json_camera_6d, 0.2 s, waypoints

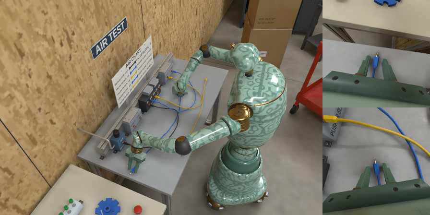R 142 -99 1949, 8 22 97, 100 0 -8, 34. L -166 358 1533, -21 93 32, -87 -33 38, 34. Base. Camera 1358, -6 -69 -72
{"right": {"position": [0.142, -0.099, 1.949], "rotation": [0.022, -0.974, 0.223, 0.997, 0.004, -0.081], "gripper": 0.034}, "left": {"position": [-0.166, 0.358, 1.533], "rotation": [-0.455, 0.193, -0.869, -0.865, -0.327, 0.381], "gripper": 0.034}, "base": [0.000, 0.000, 0.000]}

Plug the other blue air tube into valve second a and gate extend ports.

{"right": {"position": [0.141, -0.098, 1.950], "rotation": [0.022, -0.974, 0.224, 0.997, 0.004, -0.081], "gripper": 0.006}, "left": {"position": [-0.166, 0.361, 1.534], "rotation": [-0.455, 0.194, -0.869, -0.865, -0.327, 0.381], "gripper": 0.006}, "base": [0.000, 0.000, 0.000]}
